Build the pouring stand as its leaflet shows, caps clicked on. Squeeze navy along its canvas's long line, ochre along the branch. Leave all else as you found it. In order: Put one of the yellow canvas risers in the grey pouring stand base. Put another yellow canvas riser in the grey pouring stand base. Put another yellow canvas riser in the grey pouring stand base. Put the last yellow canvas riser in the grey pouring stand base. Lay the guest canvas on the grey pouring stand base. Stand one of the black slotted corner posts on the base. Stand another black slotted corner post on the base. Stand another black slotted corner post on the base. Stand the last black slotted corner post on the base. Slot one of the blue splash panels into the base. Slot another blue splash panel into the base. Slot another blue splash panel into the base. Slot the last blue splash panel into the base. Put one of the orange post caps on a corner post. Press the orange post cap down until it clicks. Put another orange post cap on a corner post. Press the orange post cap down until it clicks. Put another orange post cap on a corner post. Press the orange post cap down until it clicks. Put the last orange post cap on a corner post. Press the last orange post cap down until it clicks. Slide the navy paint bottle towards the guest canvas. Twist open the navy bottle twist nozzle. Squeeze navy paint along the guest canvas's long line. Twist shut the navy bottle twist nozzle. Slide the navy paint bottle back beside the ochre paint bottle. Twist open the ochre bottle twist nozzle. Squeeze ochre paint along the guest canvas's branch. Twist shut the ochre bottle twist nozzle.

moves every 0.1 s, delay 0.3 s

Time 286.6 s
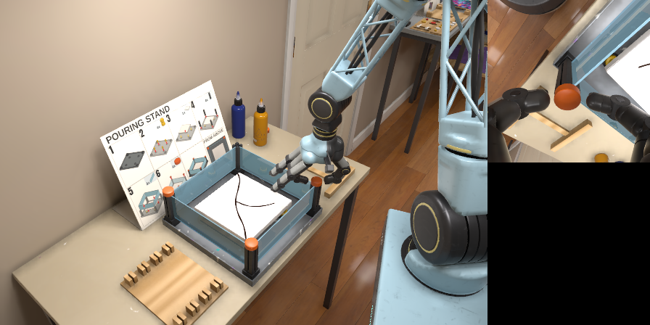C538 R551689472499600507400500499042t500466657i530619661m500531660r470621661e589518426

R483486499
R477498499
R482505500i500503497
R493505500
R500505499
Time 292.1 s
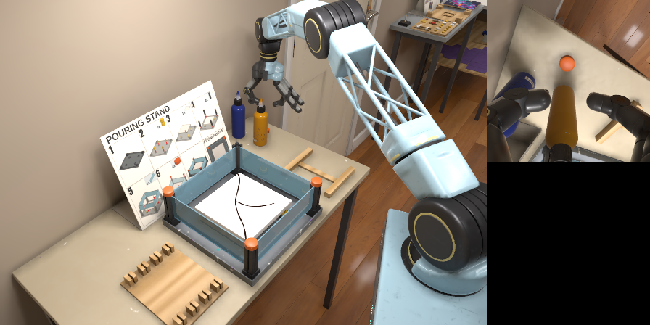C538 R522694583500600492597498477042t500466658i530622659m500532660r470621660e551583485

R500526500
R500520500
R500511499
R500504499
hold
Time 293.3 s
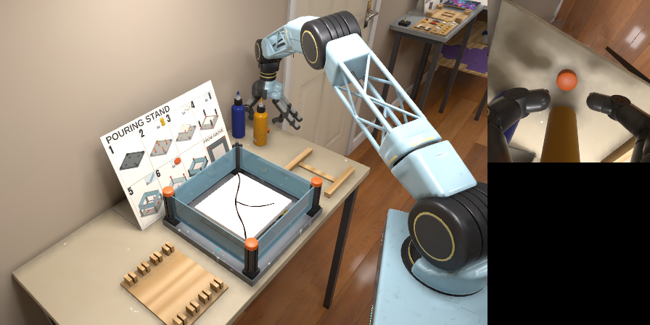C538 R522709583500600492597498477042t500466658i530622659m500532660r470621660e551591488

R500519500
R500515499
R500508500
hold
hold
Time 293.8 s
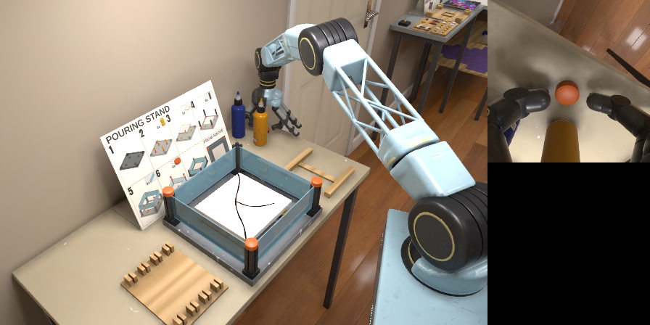C538 R522718584500600493597498477042t500466658i530622659m500532660r470621660e550595490

Rt500503500i500502498m500499500r500504496
Rt500506500m500495500
hold
Rt500504500m500495500r500504496
Rt500503500m500496500
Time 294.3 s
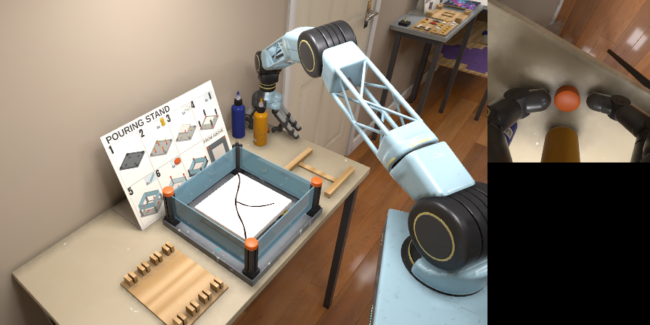C538 R522720584500600493597498477038t500469658i530622660m500530660r470621661e550597490

Rm500496500
Rt500503500m500496500
Rt500499499m500499499r500504496
Rt500500499i500499500m500497499r500501499
Ri500497503r500498501
Rt500502499i500496503m500496499r500498502
Ri500497502r500498501
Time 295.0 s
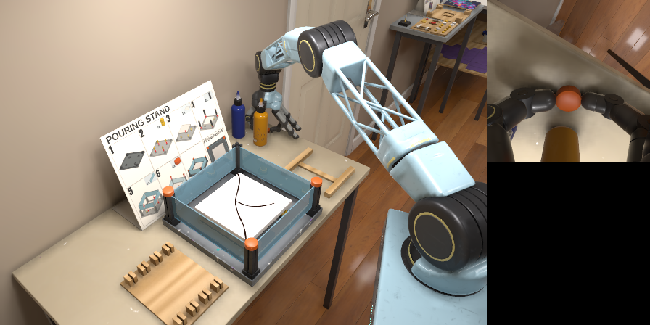C538 R522720584500600493597498477029t500473658i530621660m500525660r470620661e550596490

Rt500503499i500497502r500499500
Ri500495504
R499496500500500500500i500494504
R499492500i500496502m500496499r500501499
R500487500i500499500
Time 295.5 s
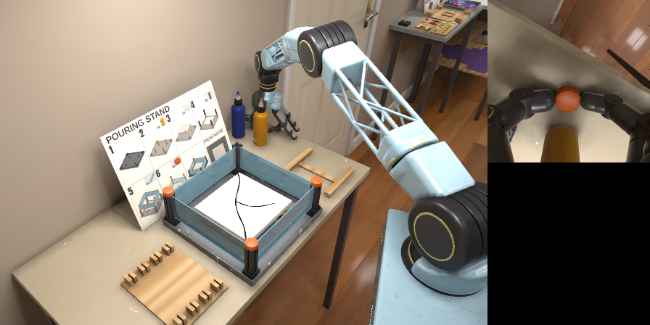C538 R522720584500600493597498477028t500473657i530615665m500524660r470613667e549597490

R501481500i500497501
R500467500i500496503
R499453500
R500439499
R500432499
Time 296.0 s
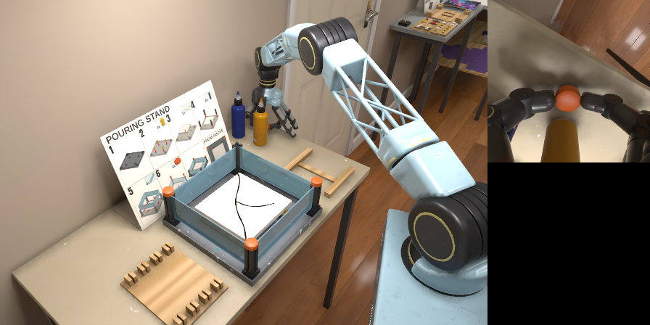C538 R522715584500600493597498477027t500473657i530609668m500523660r470609670e550594489

R500429499t500502500i500500499m500496498
R498432497e507472488
R494443487499498500500i500499500e505470484
R489457473499497500500e500465476
R481476455499495500500e494459467
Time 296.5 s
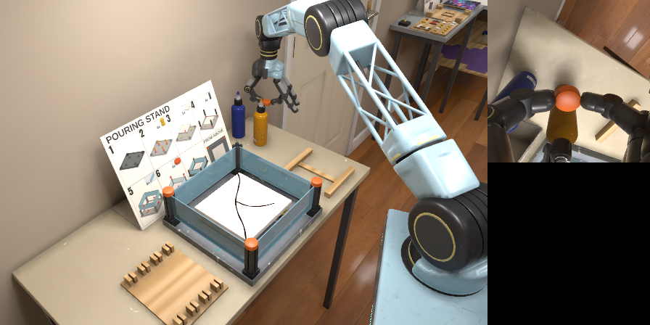C538 R522682583500600494597498477027t500473658i530605671m500523660r470609670e552575481

R475490442500493499500e491457461
R473501435500492499500
R473506434499492499500
R474511435499493500500
R474516437499493500500
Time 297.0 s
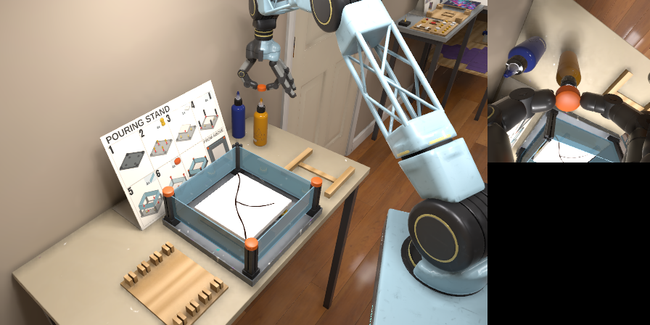C538 R514667564501600494599498485027t500473658i530605671m500523660r470609670e550555464

R475520438499493500500
R476522441499493499500e491487477
R480522452500494499500
R486522466500496500500
R493521483499498500500
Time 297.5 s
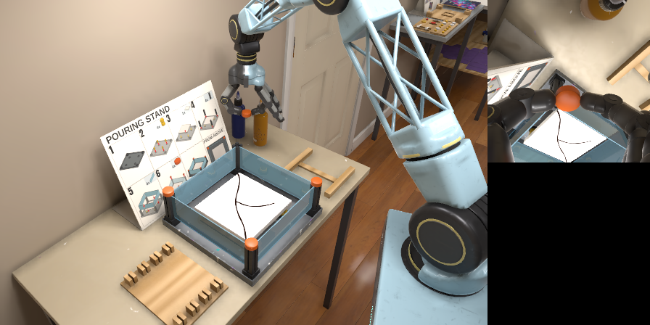C538 R502673534501600493600498497027t500473658i530605671m500523660r470609670e546545450

R498519494
R499511500
R500504500
hold
hold
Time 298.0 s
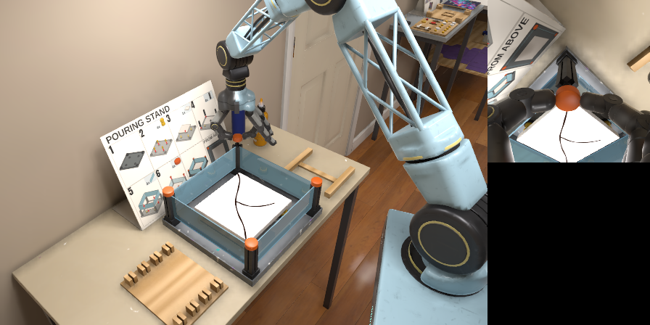C538 R495685519503600493600498504027t500473658i530605671m500523660r470609670e542544446

hold
R500502500
R500504501
R500505501
R500504501
R500504500
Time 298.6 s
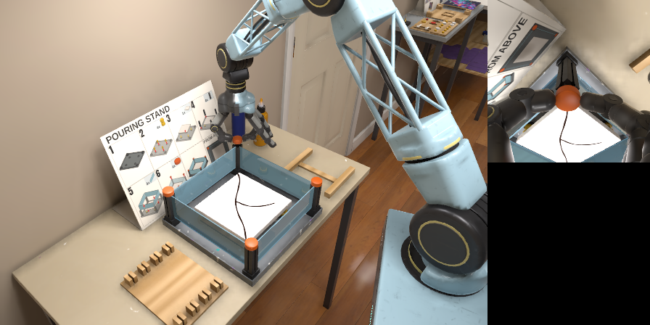C538 R495686519503600493600498504027t500473658i530605671m500523660r470609670e542545447

R500505500
R500505500
R500504500
hold
R500502500
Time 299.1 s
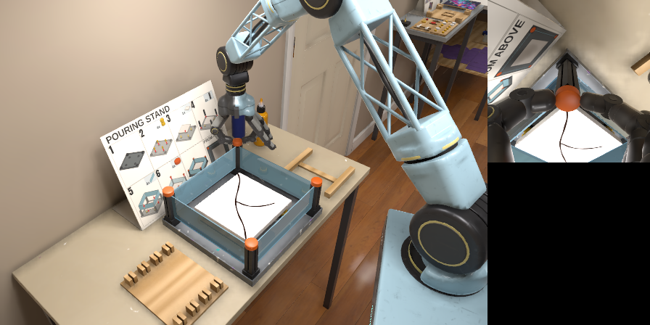C538 R495688519503600493600498504027t500473658i530605671m500523660r470609670e541546448

R500500500
hold
hold
hold
hold
hold
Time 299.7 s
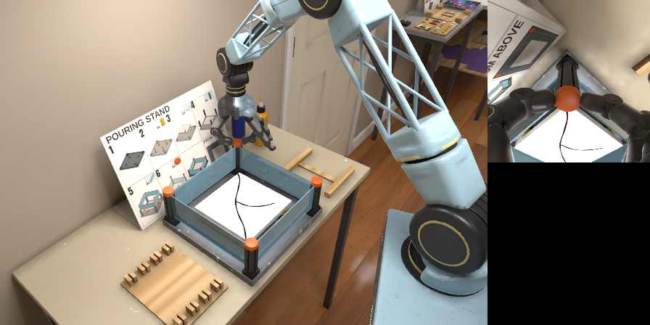C538 R495689519502600493600498504027t500473658i530605671m500523659r470609670e541546448

Rt500501500m500498500r500503498
Rt500499500m500499500r500501500
Rm500501500
Rt500499500
Rt500499500m500501500r500499501
Rt500498500m500502500r500497502
Rt500494501i500501499m500506500r500499500
Rt500494500i500510494m500507500r500509493
Rt500496500i500513491r500513490
Rt500499500i500513491r500514490
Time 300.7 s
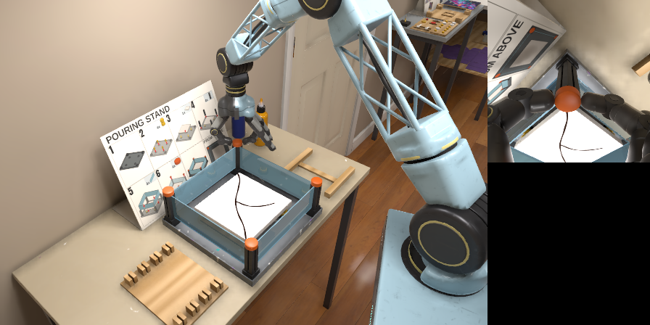C538 R495689519503600493600498504031t500471658i530605671m500525660r470608670e541546448

Ri500511492r500509493
Rr500506495
Ri500504497
hold
R502494499i500501499
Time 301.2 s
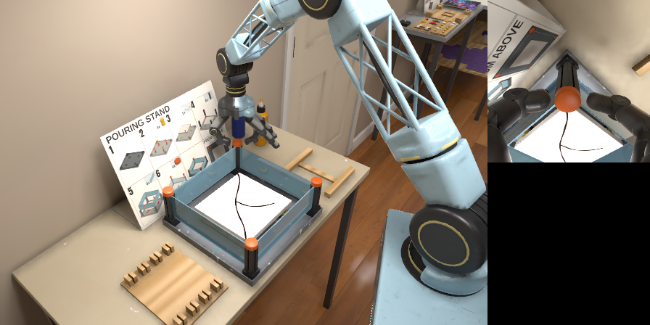C538 R495689519503600493600498504042t500466658i530622659m500532660r470622659e541546448

R506483499
R514481500
R524491500
R523503500
R513506500500500500500i500502498
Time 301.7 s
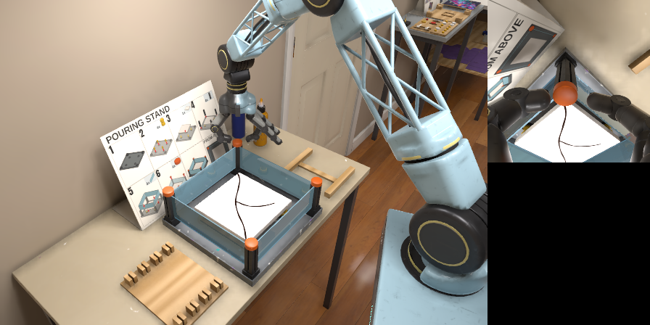C538 R497685519502600493600498504042t500466658i530623658m500532660r470624657e542544447

R503506499
R499506500
R500506500
R500508500t500499501
R501509500
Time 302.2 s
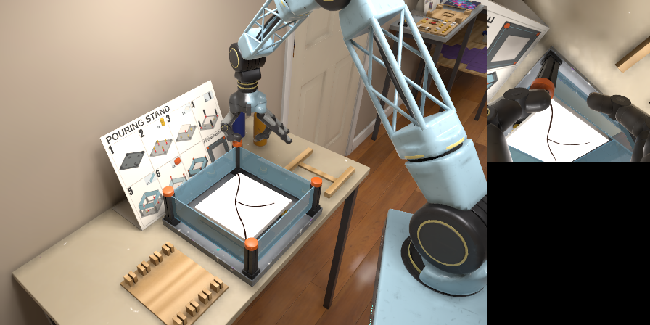C538 R504685519502600493600498504042t500467657i530623659m500532660r470624657e546542446

R501510500
Rt500497504
Rt500496505
R501509500
Rt500495506
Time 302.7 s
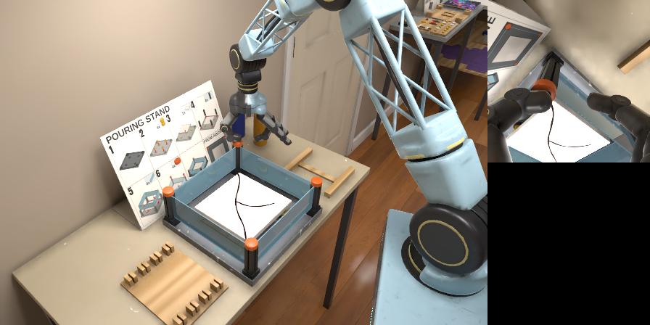C538 R503686519501600494600500504040t500468655i530623659m500532660r470624657e546542447

hold
R501506499t500494507
R501501499t500494507
R501493499500500498500t500494507
R500482500500500499500
R499476500500500500500
R499477500t500502498
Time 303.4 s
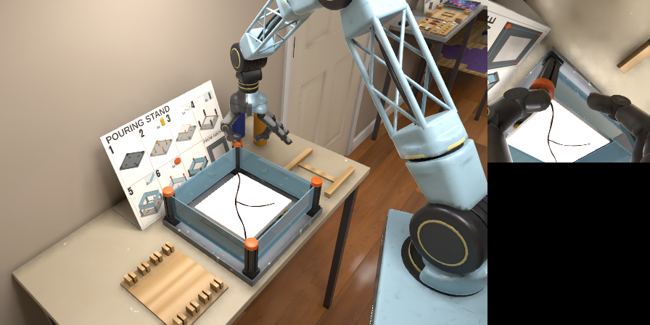C538 R504684519501600494600500504044t500465660i530623659m500532660r470624657e547541446

R500487499500500500500t500504496
hold
R500499500
hold
Rt500500499
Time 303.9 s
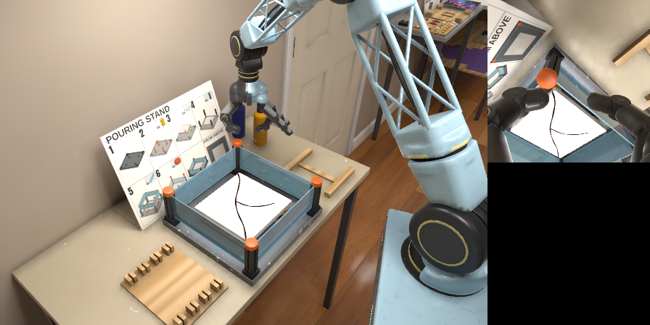C538 R504676519500600494600500503044t500465660i530623659m500532660r470624657e549538442

Rt500498502i500501499m500502503r500499501
Rt500489511i500493505m500514512r500491507
Rt500465520i500481513m500536519r500479515
Rt500454517i500479514m500544515r500474517
Rt500455506i500479510m500537506r500475513
Ri500489504
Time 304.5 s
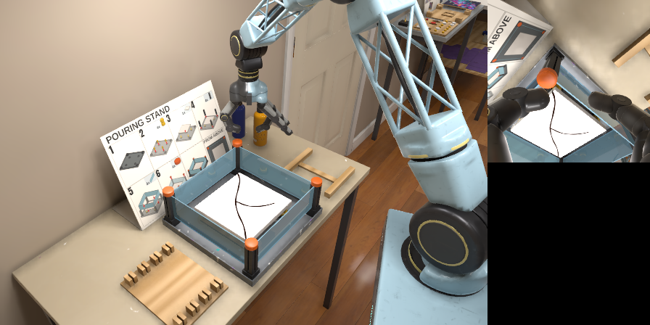C538 R504676519500600494600500503059t500460665i530617664m500541669r470619662e549538442

Rt500486496m500511498r500492503
Rt500495498m500506498
Rm500504499
R500496500t500502500i500496500m500497500r500495501
R500489500t500506500i500493500m500492500r500492500
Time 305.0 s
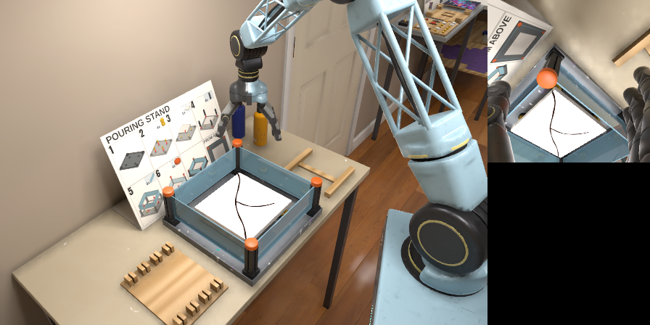C538 R504676519500600494600500503152t500409676i530591678m500587679r470591677e549538442

R502481504502496501500t500509500i500491500m500489500r500490500
R507476511506490502500t500510500i500490500m500490500r500490500e517487492
R512474520511483504500t500509500i500490500m500490500r500490500
R515475528514478505500t500508500i500490500m500490500r500490500
R511479535514477505500t500507500i500490500m500489500r500489500
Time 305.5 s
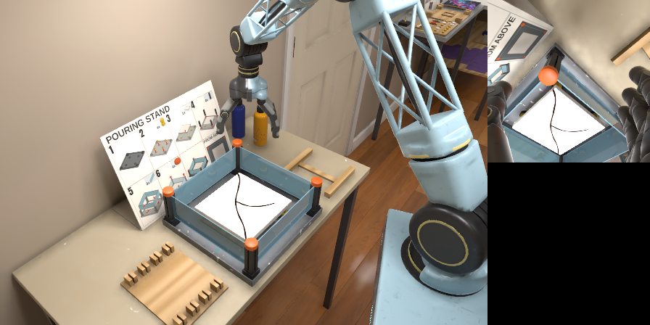C538 R504672519500600495600500505143t500414676i530583678m500581678r470582678e550536441

R504486542513479504500t500507500i500489500m500489500r500489500
R496491548512482504500t500507500i500489500m500489500r500489500
R491497548510485503500t500508499i500489500m500489500r500489500
R487499548509487503500t500508499i500489500m500489500r500489500
R485501549508488503500t500509499i500489500m500488500r500488500
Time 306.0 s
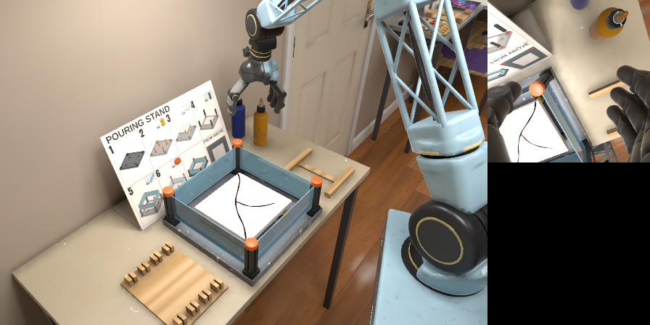C538 R508661535491599514591503540115t500426677i530567679m500565678r470566678e561530439

R486500549508488503500t500509500i500489500m500488500r500488500
R487500548508489504500t500510500i500489500m500488500r500488500e507521531
R488503541507490504500t500511500i500489500m500489500r500489500e508520528
R491509531506493503500t500510500i500489500m500489500r500489500e505518523
R494514519504496502500t500510500i500488500m500495500r500495500e502513516
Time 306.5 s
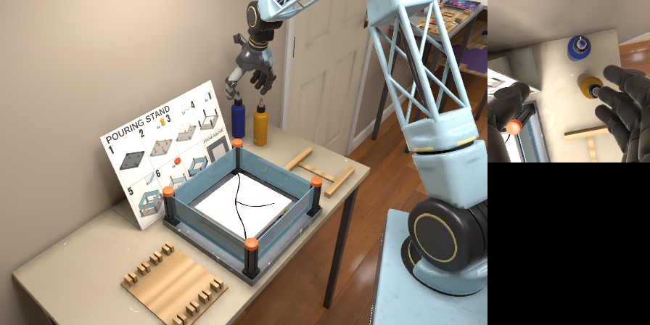C538 R501660563481595526577498563083t500439676i530548678m500546678r470546678e562541456

R497516508502498501500t500511500i500494500m500495500r500495500
R499513502t500512500i500495500m500496500r500496500
Rt500512500r500496500
R499502499t500502499i500497499
Rt500510498i500493499m500494499r500493499
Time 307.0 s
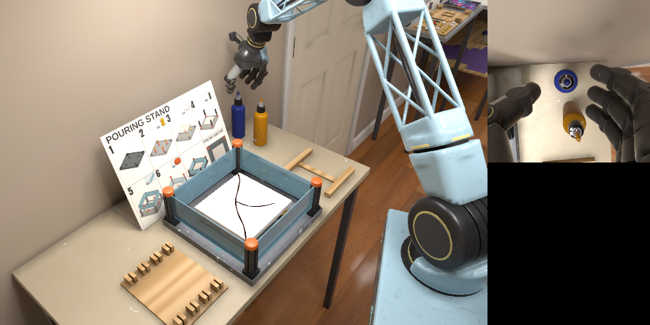C538 R498665574475592530571496571057t500454676i530534679m500534678r470535678e563547464

Rt500503500i500500499m500500499r500499500
R499505500t500504500i500501500m500501500r500501500
R496512502
R495519503
R494521504
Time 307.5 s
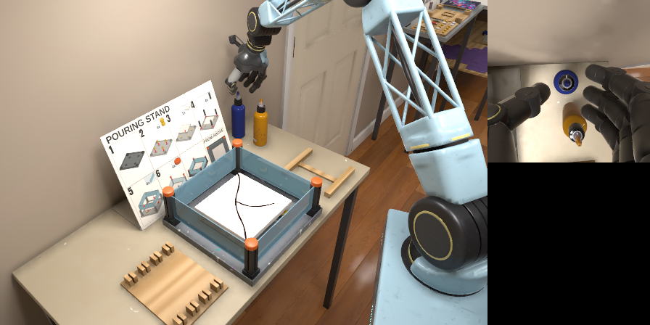C538 R498666574475592530571496570041t500465675i530529678m500529678r470529678e563547464

R497521503i500501500
R498520502
R500517500
R500513499
R500507500
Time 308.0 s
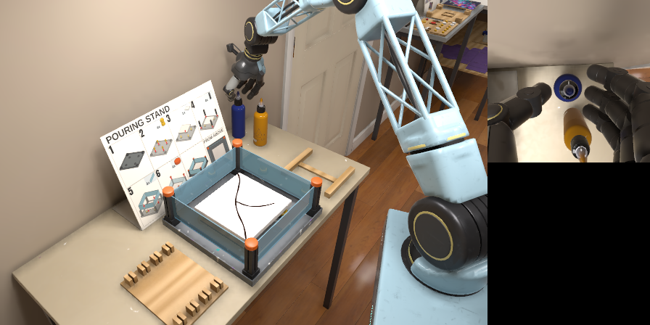C538 R496676576475592530571496571043t500465675i530531678m500531678r470531678e560553468

R500503500
R500501500
Ri500499500m500498500r500498500
Rt500504500i500495500m500495500r500495500
Rt500508500i500492500m500492500r500491500
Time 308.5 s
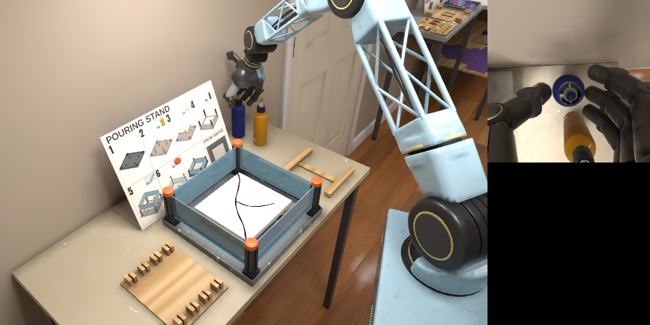C538 R495681576475592530571496570043t500465675i530532678m500531678r470531678e560555469

Rt500511500i500490500m500495500r500495500
Rt500505500i500496500m500495500r500495500
Rt500504500i500496500m500495500r500496500
Rt500501500i500499500m500499500r500499500
Rt500506498i500497499m500497499r500498499
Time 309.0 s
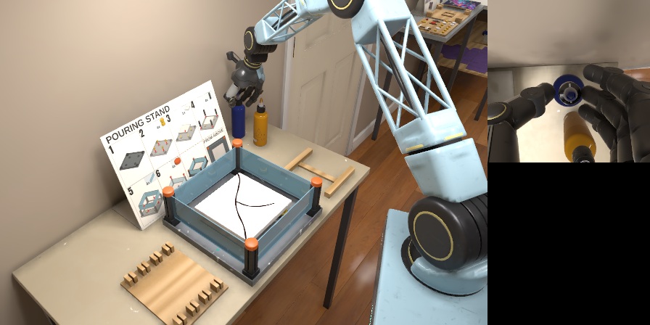C538 R495681576475592530571496570030t500472675i530524678m500525678r470524678e560555469

Rt500511496i500495498m500495498r500496498
Rt500512496i500495498m500493497r500495498
Ri500495499m500491497r500495499
Rm500489497
Rm500488497
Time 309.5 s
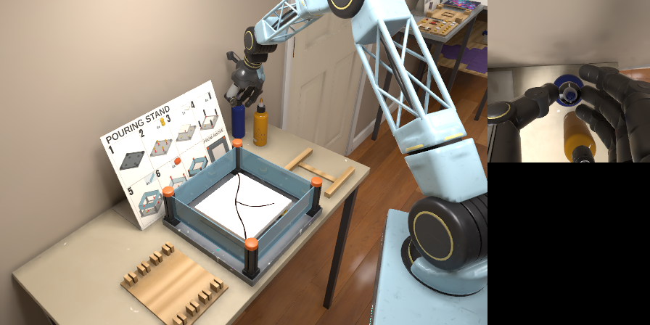C538 R495681576475592530571496570024t500477674i530519677m500525678r470520677e560555469

Ri500498500m500487497r500498500
hold
Rt500508498
R501496500
R502493501500501500500t500507498i500501500m500489497r500501500
R505493505500503500500t500506498m500490497
R509496509500505500500t500504499i500502501m500491498r500502501
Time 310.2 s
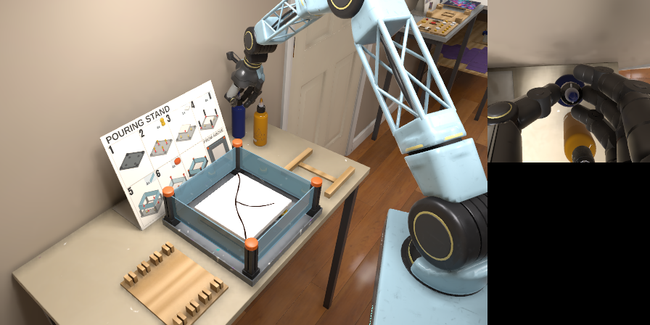C538 R495681576475592530571496570024t500478674i530514676m500525679r470515676e559555469

R515498514500509500500t500503500i500502501r500502501
R521498517500513500500m500492498
R523498515500516500500t500502500i500502501r500502501
R522499509500519500500t500502499m500494498
R519499504500520500500t500501499i500502500r500502500
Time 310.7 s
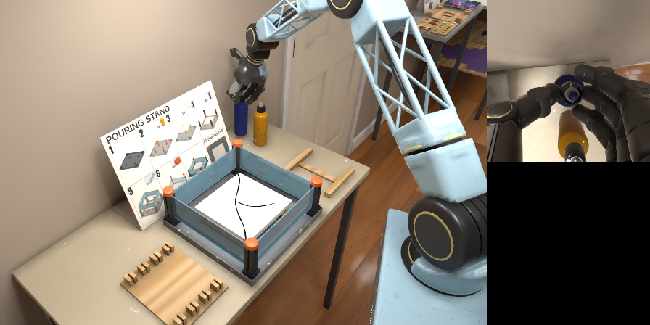C538 R499679579477592532576496565024t500478675i530515677m500525679r470516677e559555469

R518499501501520500500i500502500m500495498r500502500
R519499499501520499500e481498488
R519499497500521499500t500503499m500494498
R519499496500521499500t500506498i500499500m500493498r500499500
R520499493500520499500t500508497i500497499r500497499
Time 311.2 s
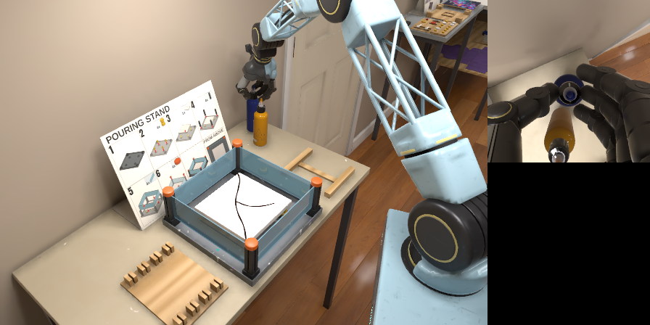C538 R511679584489592538594497534025t500475676i530518677m500524679r470519677e551554464

R522500489500520499500t500508497m500492497
R524499485500520500500t500507498
R525499481500519500500
R525499478500518499500
R525500475500515499500
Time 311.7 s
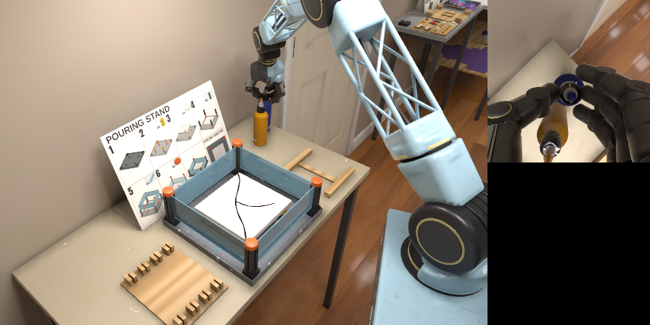C538 R521679582502592539600497502024t500477675i530516677m500524679r470517677e543554459

R523500474500512499500
R521499475499510499500t500505499i500500501m500492498r500501501
R518499477499508499500t500504499i500501501
R512502483499505499500r500501500
R508504490500503499500t500503499i500501500m500493498
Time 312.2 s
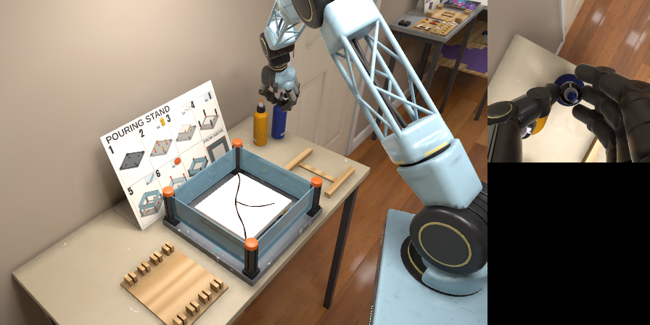C538 R534679570513592538596498474024t500477675i530516676m500525679r470517677e537549450

R504505496t500502499m500494498r500501500
R500505498i500502500
R499503499499500500500
Rt500504499i500501500m500493498
Rt500506499i500498500m500492498r500499500
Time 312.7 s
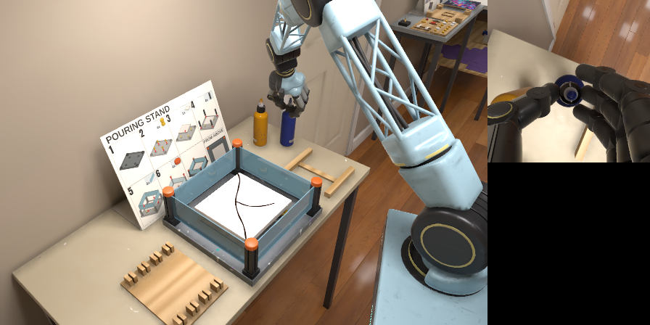C538 R540680563517592536594497465025t500477676i530517677m500525679r470518677e536547445

Rt500507498
Rt500505499m500493499
R500501500t500501500i500501500m500497500
R500501499t500499500i500502500m500500499r500501500
Rt500498500i500503500m500500499r500502500
Rt500498500
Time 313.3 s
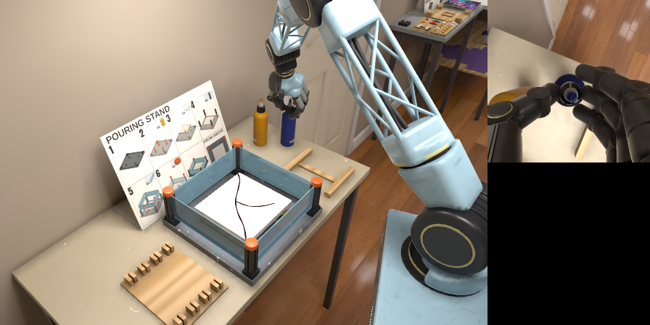C538 R540681563517592535594496465025t500477676i530516677m500525679r470517677e536548445

Rt500498500i500503500m500501500r500503500
R500500500t500496500i500504500m500503500r500504500
Rt500493500i500509500m500507500r500509500
Rt500492500i500510501m500508500r500510501
Ri500508501m500504500r500508501
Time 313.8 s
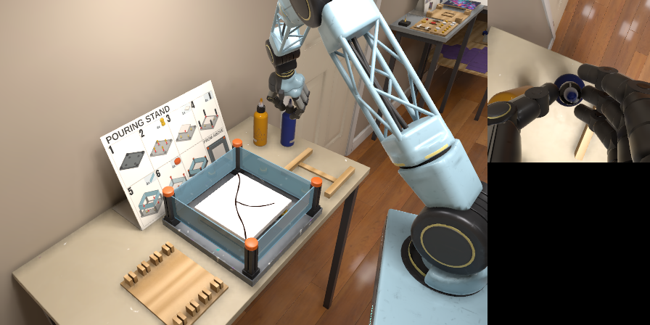C538 R540681562517592535594496465030t500474676i530521677m500527678r470521677e536548445

Rm500500499
Ri500502500m500498500r500502500
R500495500
R500489500t500501500i500499500m500500501r500499500
R500480500t500504500i500495500m500497500r500495500
R500473499t500505500m500494500
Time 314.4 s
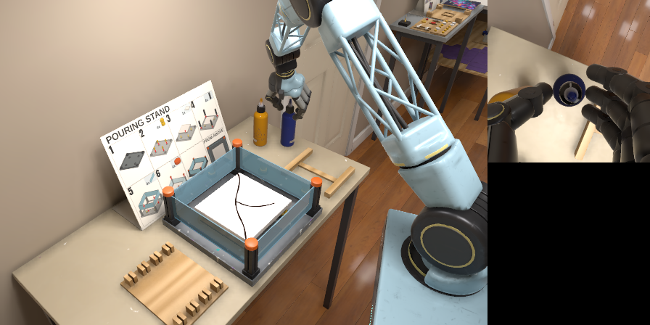C538 R540681562517592535594496465043t500466676i530530678m500532678r470530678e536548445

R501470500499503501500t500505500i500495500r500495500e512487492
R501470501496506503500t500505500i500496500m500494500r500496500e514490498
R502477503493512506500t500504499m500498499
R500486503489517509500t500501500i500499500m500499500r500499500
R500494503487520511500t500502500i500499500m500498500r500499500
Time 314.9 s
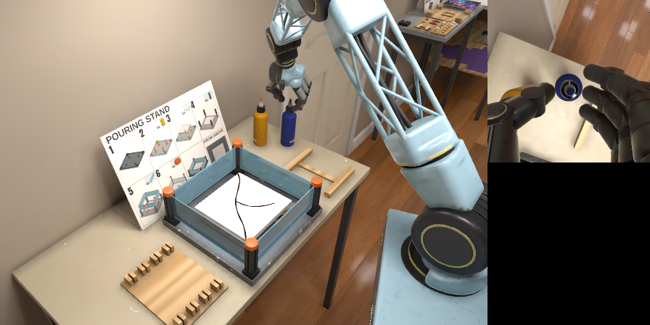C538 R540669562516593534593497463032t500471676i530525678m500527678r470525678e540542442

R502497504486521511500t500508498i500496499m500495499r500496499
R503499504487521511500t500501500i500499500m500499500r500499500
R502500504487520511500i500501500r500501500
R501501502490515508500
R501501502495507504500
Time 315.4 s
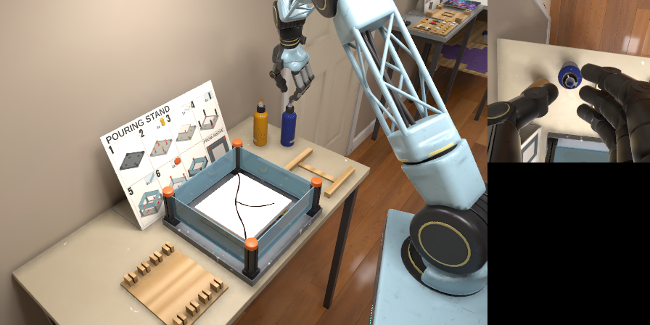C538 R541664563508599512577501436022t500477675i530522678m500522678r470522678e545546452

hold
R500500499
hold
hold
R500509500
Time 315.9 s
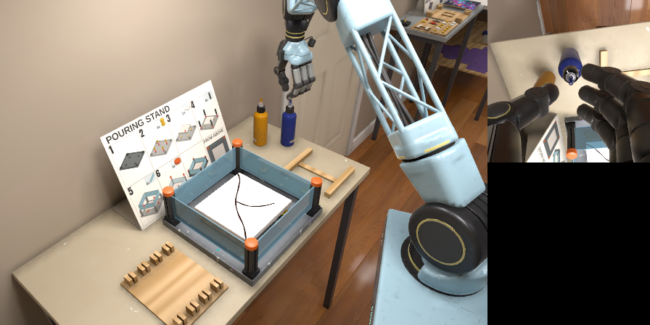C538 R541664564501600500565500424025t500475675i530524678m500523678r470524678e548549457

R500517500
R500523500
R500521500
R500516499
R500510500
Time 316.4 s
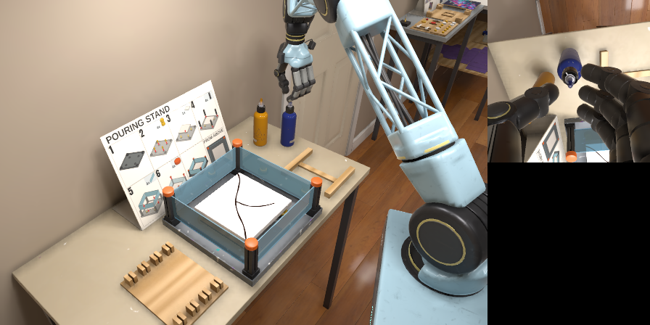C538 R541668564501600500565500424025t500475675i530524678m500523678r470524678e547551459

R499504500
R500501499
hold
R500500500t500503500i500497500m500497500r500497500
Rt500504500i500495500m500495500r500496500
